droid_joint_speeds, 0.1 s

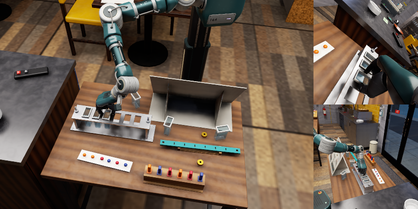R joints 45 81 -69 91 51 -89 125, 386 -571 105, -2 1 -100, -32 -95 0, 17, tips 15 24 124, 15 67 125, 6 45 63, -10 43 56, -22 42 51. Torso joints 794. Base. Camera 1212 -525 1099, -64 14 -75, 18 98 4

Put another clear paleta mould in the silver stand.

[0.02, 0.01, 0.02, 0.06, 0.01, -0.06, 0.01, 0.81, 0.000, -0.022, 0.005, -0.004, 0.020, 0.005, 0.000, 0.000, 0.000, 0.000, 0.000, 0.000, 0.000, 0.000, 0.000, 0.000, 0.000, 0.000, 0.00]
